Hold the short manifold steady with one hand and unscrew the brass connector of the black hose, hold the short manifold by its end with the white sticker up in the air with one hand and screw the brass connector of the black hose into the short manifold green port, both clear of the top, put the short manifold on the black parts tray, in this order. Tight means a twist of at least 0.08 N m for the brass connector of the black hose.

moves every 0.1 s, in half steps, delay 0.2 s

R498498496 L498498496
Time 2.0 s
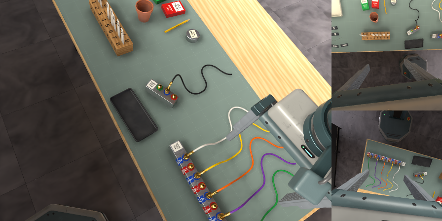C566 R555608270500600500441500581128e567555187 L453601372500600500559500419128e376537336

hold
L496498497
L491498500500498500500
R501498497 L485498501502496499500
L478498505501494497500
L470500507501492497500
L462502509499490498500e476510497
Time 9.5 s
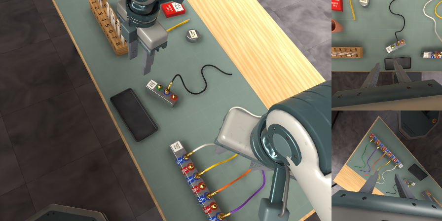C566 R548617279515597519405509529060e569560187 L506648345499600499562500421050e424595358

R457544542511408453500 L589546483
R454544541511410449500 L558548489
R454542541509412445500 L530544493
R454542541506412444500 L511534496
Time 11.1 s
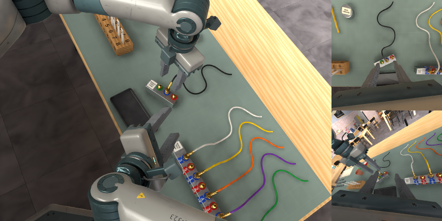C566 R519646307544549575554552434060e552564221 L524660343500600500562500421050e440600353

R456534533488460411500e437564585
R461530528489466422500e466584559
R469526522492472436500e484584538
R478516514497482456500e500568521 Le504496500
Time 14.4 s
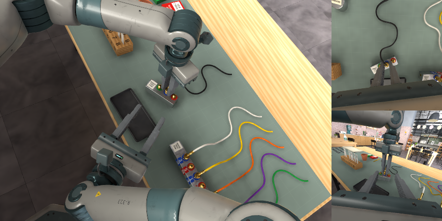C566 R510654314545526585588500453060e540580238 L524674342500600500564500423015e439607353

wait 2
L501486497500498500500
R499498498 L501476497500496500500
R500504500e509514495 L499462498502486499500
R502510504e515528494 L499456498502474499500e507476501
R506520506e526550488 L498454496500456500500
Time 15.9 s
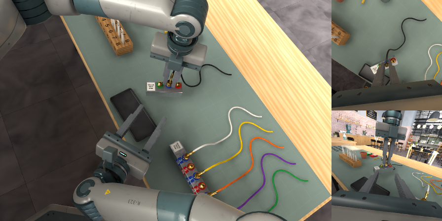C566 R512660316546526585588500453060e546593235 L524661342500600500599500487015e440601353

L499480498500420500500e504492498
L499482498500420500500e508490498
L500482496500420500500e506492499
L500482496500424500500
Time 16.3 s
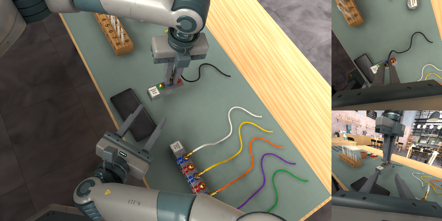C566 R512660316545526585588500453060e546593235 L524658342500600500595500531015e440599353

L500484496500432500500
L499486498500448500500
L499488498500464500500
L499490498500478500500
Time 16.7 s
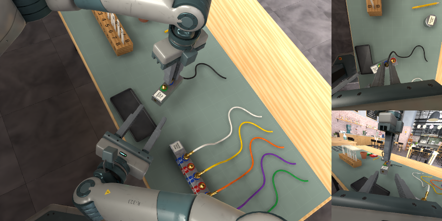C566 R512660316545526585588500453060e546593235 L524656342500600500575500567015e440599353

hold
hold
hold
L500496496
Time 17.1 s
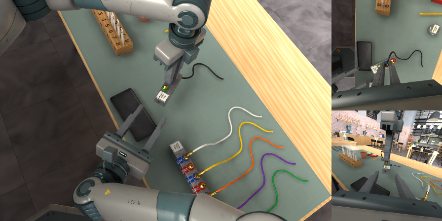C566 R512660316545526585588500453060e546593235 L524656342500600500570500572015e440598353

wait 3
R508502514500500500490
R517508532
R525514550e504518498
R529516557e515542490
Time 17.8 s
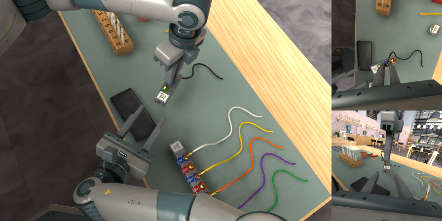C566 R512660318545526585588500453050e546593235 L524656342500600500570500572015e440598353

R529514553e515540490
R525512541e510532492
R517506527e503518496
R509502516
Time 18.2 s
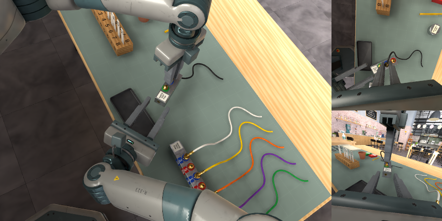C566 R517663327546526585588500453050e547599234 L524656342500600500570500572015e440599353

R504500507
hold
hold
hold
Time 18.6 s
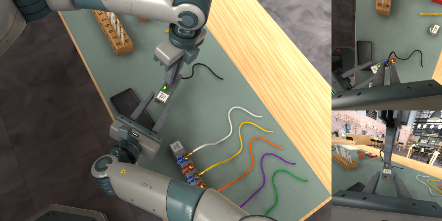C566 R519664330545526585588500453050e547600234 L524656342500600500570500572015e440599353

R499498498500500500460
R498496496500500500460
R498496496500500500460
R498496496502500499490
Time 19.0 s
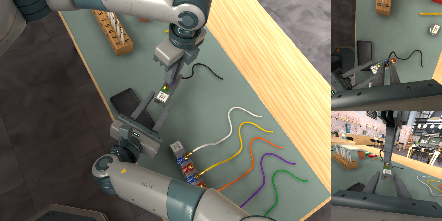C566 R519664330545526585588500453035e547600234 L524656342500600500570500572015e440599353

R501496497502500499490
R501498497502500499490
hold
hold
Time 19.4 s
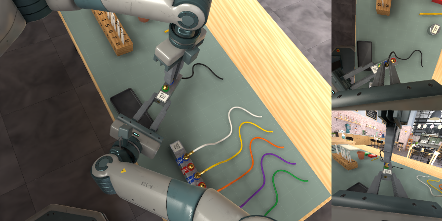C566 R519664330546526585588500453034e547600234 L524656342500600500570500572015e440599353

R498496496500500500500
hold
hold
hold
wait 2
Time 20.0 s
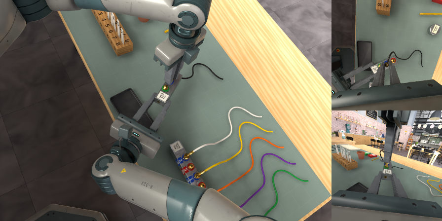C566 R519664330546526585588500453034e547600234 L524656342500600499570501572015e440599353

L499498498502500499510
L499498498502506499506
L499498498502546499500
L498498496500592500500e504498500
L498498496500628500500
R501496497 L498496496500644500500
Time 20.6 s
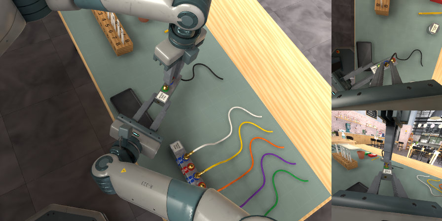C566 R519664330545527585588500453034e547599234 L524656342500600500583500556021e440599353

L498498496500650500500
L498498496501652502500e506498499
L498498496501652502500
L500496496501654502500
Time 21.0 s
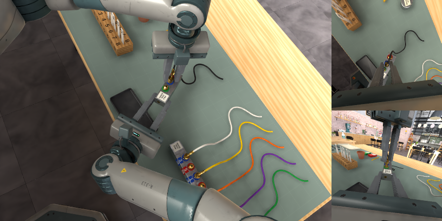C566 R519664330545527585588500453034e547599234 L524656342500600500599500490021e440599353

L501496497500654500500
L501498497500654500500e504500500
L499498498500654500500
L498498496500652500500
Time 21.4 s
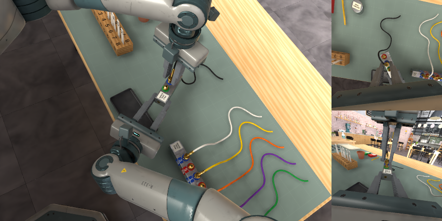C566 R519664330545527585588500453034e547599234 L524656342500600500558500419021e440598353

L498496496500632500500
L498496496502588499500
L499496498502524499479
L499498498502452499500e504498500
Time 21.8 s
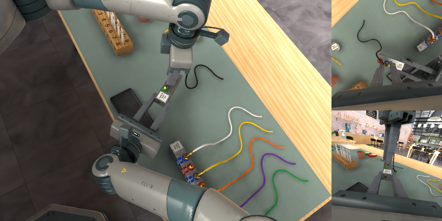C566 R519664330545527585588500453034e547599234 L524656342500600500478500402021e440598353

L501498497500396500500
L500498496500364500500
L500496496500352500500e506500499
L498498496500348500500
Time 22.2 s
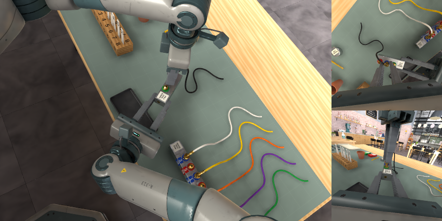C566 R519664330545527585588500453034e547599234 L524656342500600500518500402021e440598353

L498496496500346500500
L498498496499344498500e503502501
L498498496499344498500
L499498498500346500500
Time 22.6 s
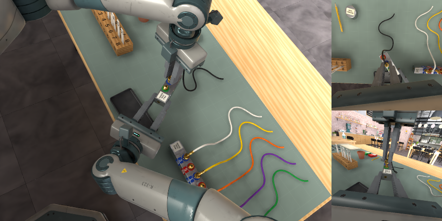C566 R519664330545527585588500453034e547599234 L524656342500600500579500439015e440598353

L501496497500346500500e506502499
L501496497500346500500
L500498496502348499500
L498498496502382499500e503502501
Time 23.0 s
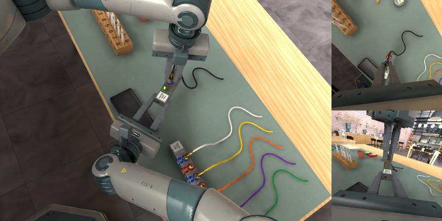C566 R519664330545527585588500453034e547599234 L524656342499600500598501519015e440598353

L498498496501432497510
L498498496499506498506
L499498498500574500500
L499498498500620500500e504500500
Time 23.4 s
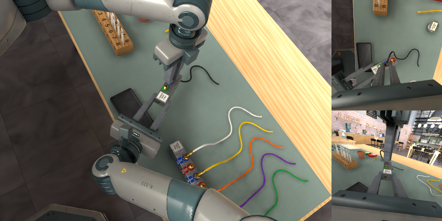C566 R519664330545527585588500453034e547599234 L524656342500600500571500571015e440598353

L499498498500644500500
L498498496500652500500
L500496496500654500500
L500496496500654500500e506498499
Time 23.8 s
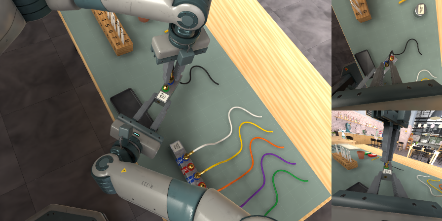C566 R519664330545527585588500453034e547599234 L524656342500600500600500506021e440598353

L500496496500654500500
L499498498502654499500
L499498498502654499500
L499498498502656499500e504500500
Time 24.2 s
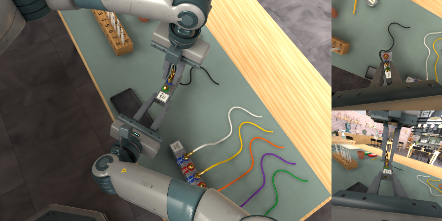C566 R519664330545527585588500453034e547599234 L524656342500600499577500437021e440598353

L498496496501656502500
L500496496501642502500
L500496496500598500500
L501498497500540500479
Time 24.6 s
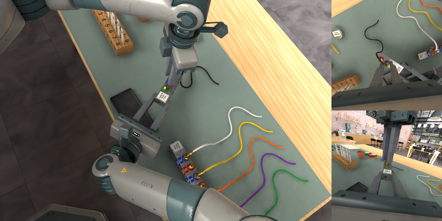C566 R519664330545527585588500453034e547599234 L524656342500600500503500400021e440598353

L499498498500466500500e504500500
L498498496500406500500
L498496496502368499500
L498496496502352499500e504500500
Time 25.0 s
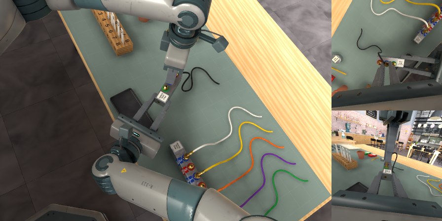C566 R519664330545527585588500453034e547599234 L524656342500600500486500401015e440598353

L498498496500348500500
L499498498500346500500
L501498497500346500500e506502499
L501498497500346500500
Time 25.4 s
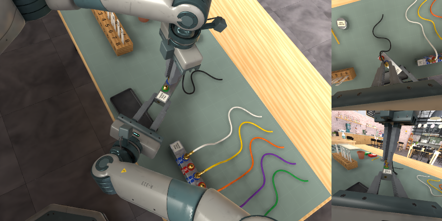C566 R519664330545527585588500453034e547599234 L524656342500600500561500421015e440598353

L500498496500346500500
L498498496500344500500e503502501
L498498496502344499500
L499498498502346499500
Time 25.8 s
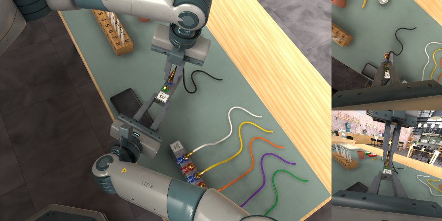C566 R519664330545527585588500453034e547599234 L524656342500600500600500493015e440598353

L499498498502376499500
L499498498499420498510
L498498496499490498507e501498502
L498498496500558500500
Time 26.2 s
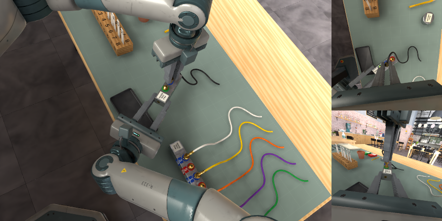C566 R519664330545527585588500453034e547599234 L524656342499600500576501565015e440599353

L498496496502608499500
L501496497502634499500
L501496497500644500500e504500500
L501498497500648500500
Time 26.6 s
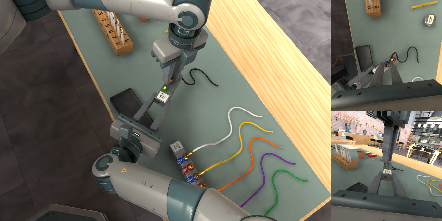C566 R519664330545527585588500453034e547599234 L524656342500600500595500532022e440598353

L500498496500648500500
L498498496500648500500e504500500
L498496496500648500500
L499496498500648500500
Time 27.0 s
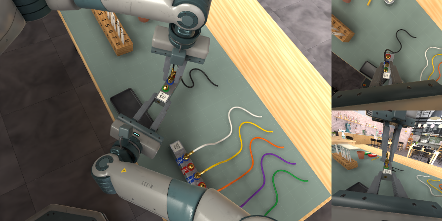C566 R519664330545527585588500453034e547599234 L524656342500600500593500463022e440598353

L499496498500650500500e504500500
L501498497502648499500
L500498496502620499500
L500498496502576499500
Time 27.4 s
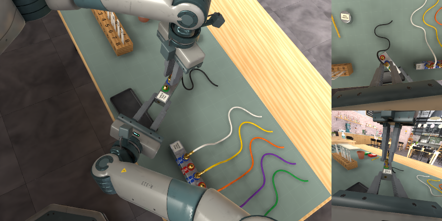C566 R519664330545527585588500453034e547599234 L524656342500600499526499403022e440598353

hold
hold
hold
hold
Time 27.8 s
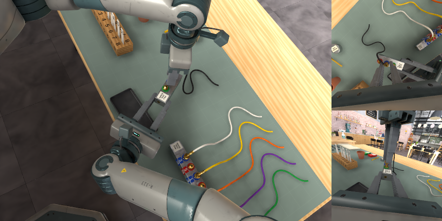C566 R519664330545527585588500453034e547599234 L524656342500600500494500400022e440598353

hold
L499496498500454500488
L499494498500406500500e504498500
L499494498500368500500
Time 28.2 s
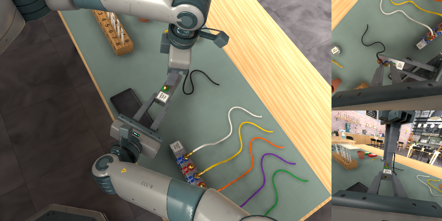C566 R519664330545527585588500453034e547599234 L524656342500600500504500400015e440598353

L499496498500352500500
L498496496500348500494e504500500
L498496496500346500500
L498496496500346500500
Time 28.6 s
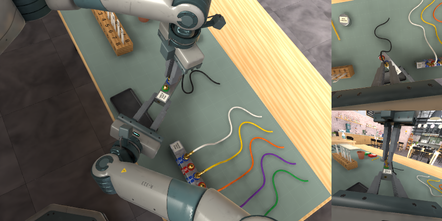C566 R519664330545527585588500453034e547599234 L524656342500600500574500433015e440598353

L499496498500346500500e504500500
L499496498500346500500
L499496498500344500500
L499496498500370500500e504500500
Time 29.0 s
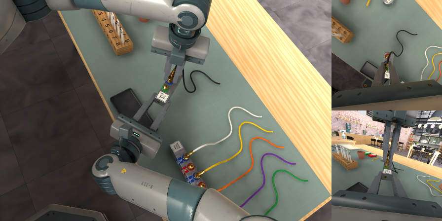C566 R519664330545527585588500453034e547599234 L524656342500600500600500501015e440598353

L498496496500414500500
L498496496500484500510
L498496496500554500506
L499496498500608500500
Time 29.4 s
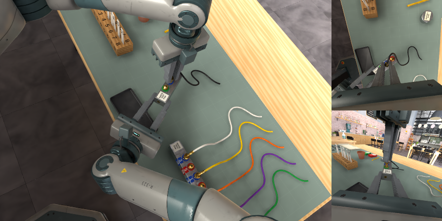C566 R519664330545527585588500453034e547599234 L524656342500600500587501550024e440598353

Re502504499 L501498497500638500500e504500498
L501498497500650500500
L500498496500654500500
L500496496500654500500
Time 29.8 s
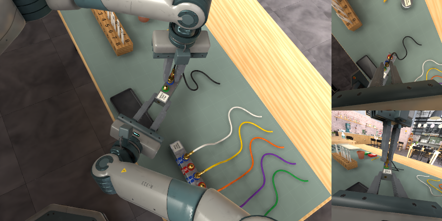C566 R519664330545527585588500453034e547599234 L524656342500600500600500490021e440598353

L498498496500654500500e504500498
L498498496500654500500
L499498498500656500500
L499498498500648500500
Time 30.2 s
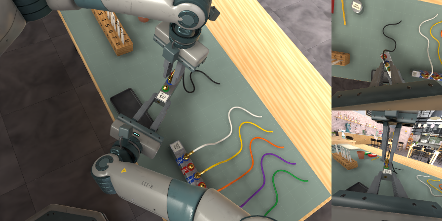C566 R519664330545527585588500453034e547599234 L524656342500600500558500419021e440598353

L501498497500608500500e504500500
L500496496502554499489
L500496496502480499500
L498496496502416499500
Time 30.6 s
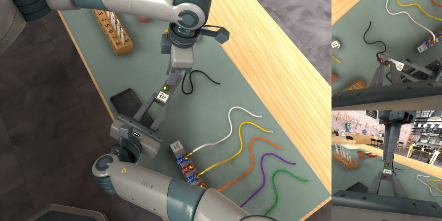C566 R519664330545527585588500453034e547599234 L524656342500600499497499400015e440598353

L499496498500374500500e504502500
L499498498500354500494
L499496498500348500500
L498496496500346500500e504500500
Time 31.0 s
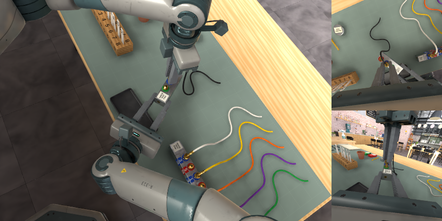C566 R519664330545527585588500453034e547599234 L524656342500600500550500413015e440598353

L498496496500346500500
L498496496500346500500
L499496498500346500500e504502500
L499498498500346500500
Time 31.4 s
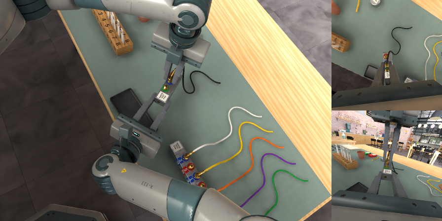C566 R519664330545527585588500453034e547599234 L524656342500600500598500480015e440598353

L499498498502370499500
L499496498502416499500
L499496498502484499510
L498498496500554500506e504498500
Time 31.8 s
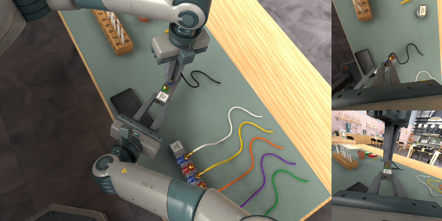C566 R519664330545527585588500453034e547599234 L524656342500600500585500552015e440598353

L498498496500608500500
L500498496500638500500
L500496496500650500500
Re500506500 L501496497500652500500e504498498
